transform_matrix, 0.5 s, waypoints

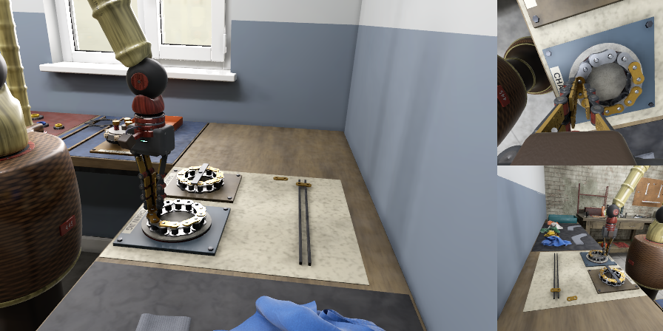R 432 4 860, 0 0 -100, 98 -19 0, 11. Base. Camera 749 -735 1261, -13 92 -37, 99 15 4
matrix: 0.190 0.982 0.003 0.432 0.982 -0.190 -0.001 0.004 -0.001 0.004 -1.000 0.860; gripper: 0.011
base: 0.000 0.000 0.000

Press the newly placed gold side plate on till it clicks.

matrix: 0.190 0.982 0.001 0.431 0.982 -0.190 -0.002 0.004 -0.001 0.002 -1.000 0.854
